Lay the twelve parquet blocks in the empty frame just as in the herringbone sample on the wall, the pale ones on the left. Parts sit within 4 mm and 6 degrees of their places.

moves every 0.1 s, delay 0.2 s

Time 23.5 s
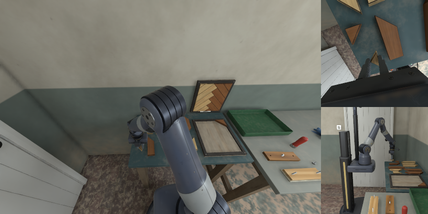C541 R468667338500600500600500500023e503544298

R554496529500510500500
R561499533500511499500
R564500535500512499500
R565499535500513499500
R565499535501513499500
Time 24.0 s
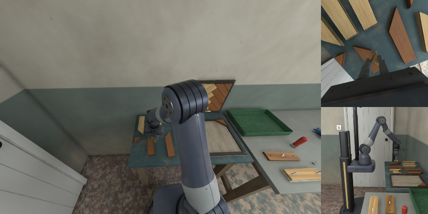C541 R494664353500600499598500483023e516541302

R563500535501512499500
R565500535500512499500
R566500535500512500500
R564500535501512500500
R563500535501512499500
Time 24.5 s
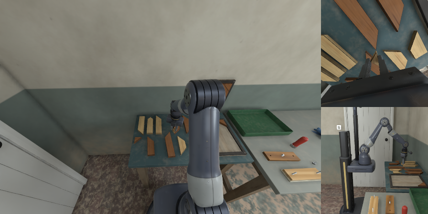C541 R530664372500600499591500460023e533545312

R564500535500512499500
R562500534500512499500
R560503533501512499500
R554506529501510499500
R539509521501507500500
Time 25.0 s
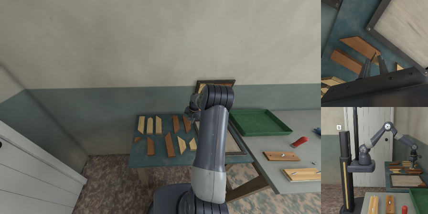C541 R564664391500600499580499440023e550555323

R527510515500505500500
R513508507500503499500
R504506502
R500503500
hold
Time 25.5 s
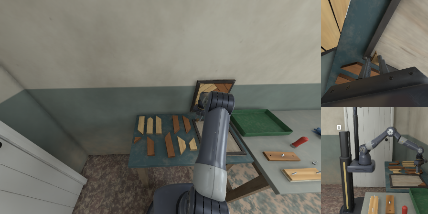C541 R580669400500600499573499432023e560567330

hold
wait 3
R499499498
hold
R499499499
hold
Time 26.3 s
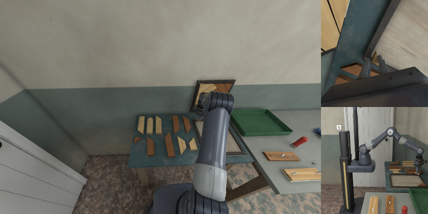C541 R580670400501600499573499432023e560568330

hold
R500500499
R500502499
R500504499
R500504499
R500505499
R500505499
